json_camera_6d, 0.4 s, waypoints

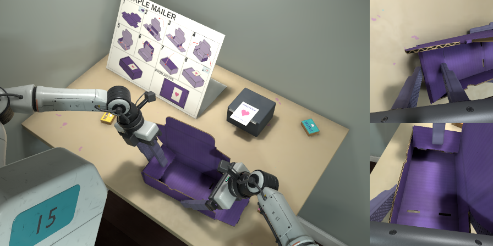R 37 188 1213, -60 14 79, 53 -67 52, 120. L -84 110 1234, 34 65 68, 78 21 -59, 40. Base. Camera 1087, -1 -62 -78
{"right": {"position": [0.037, 0.188, 1.213], "rotation": [-0.602, -0.731, -0.320, 0.531, -0.667, 0.523], "gripper": 0.120}, "left": {"position": [-0.084, 0.110, 1.234], "rotation": [0.527, -0.730, 0.436, 0.781, 0.213, -0.587], "gripper": 0.040}, "base": [0.000, 0.000, 0.000]}

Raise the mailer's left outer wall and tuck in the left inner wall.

{"right": {"position": [0.037, 0.189, 1.214], "rotation": [-0.611, -0.728, -0.312, 0.531, -0.668, 0.521], "gripper": 0.116}, "left": {"position": [-0.080, 0.120, 1.243], "rotation": [0.530, -0.732, 0.429, 0.841, 0.387, -0.378], "gripper": 0.031}, "base": [0.000, 0.000, 0.000]}
